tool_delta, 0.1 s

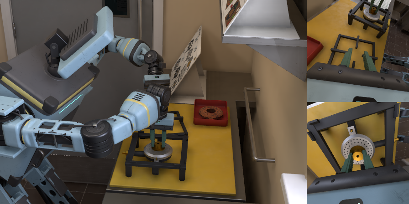R 27 956 1514, 1 100 1, -99 1 14, 29. L 35 938 1823, 12 62 -78, -99 -1 -16, 34. Base. Camera 1057, 0 46 89, 100 -1 0

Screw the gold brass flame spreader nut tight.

R500500501500500500521 L500500500 B500500500
